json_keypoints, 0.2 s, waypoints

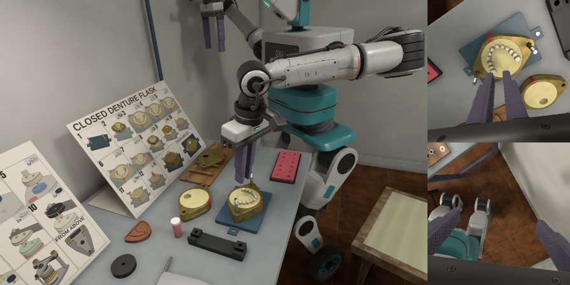R 310 -230 336, 0 0 -100, 0 -100 0, 128. L 518 352 100, 6 -14 -99, 95 32 1, 15. Base. Camera 786 852 497, -32 -83 -46, -91 41 -9
{"right": {"points": [310.1, -230.4, 455.6, 310.1, -156.4, 335.6, 310.1, -304.4, 335.6]}, "left": {"points": [511.8, 369.5, 218.4, 535.1, 357.8, 100.0, 501.8, 346.6, 99.8]}, "base": [0.0, 0.0, 0.000]}

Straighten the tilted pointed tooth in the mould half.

{"right": {"points": [310.0, -230.2, 455.6, 310.0, -156.2, 335.6, 310.0, -304.2, 335.6]}, "left": {"points": [522.3, 381.3, 222.0, 560.2, 371.5, 102.5, 485.1, 369.7, 102.4]}}
